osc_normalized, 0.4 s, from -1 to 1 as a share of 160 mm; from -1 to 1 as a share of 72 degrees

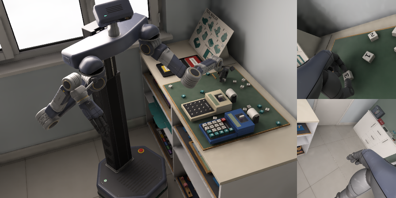R 276 -364 320, 1 0 -100, 100 1 1, 96, tips 15 -12 123, 21 106 124, 4 106 125, -13 107 122, -28 104 102. L 315 644 17, 1 0 -100, 15 -99 0, 8, tips 17 -29 107, 18 -61 109, 6 -43 75, -10 -40 66, -22 -39 59. Base. Camera 1314 -1035 1406, -56 55 -62, 73 68 -7

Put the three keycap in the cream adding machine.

[0.000, 0.000, 0.000, 0.000, 0.000, 0.000, -1.00, 0.000, 0.000, 0.000, 0.000, 0.000, 0.000, 0.000, 0.000, 0.000, 0.000, 0.000, 0.000, 0.000, 0.000, 0.000, 0.006, -0.044, 0.085, 0.000, 0.001, -0.034, 1.00, 0.005, -0.042, -0.023, 0.013, 0.048, -0.029, 0.000, 0.000, -0.027, 0.000, -0.001, -0.027, 0.005, -0.011, -0.022, 0.000, 0.000, 0.000]
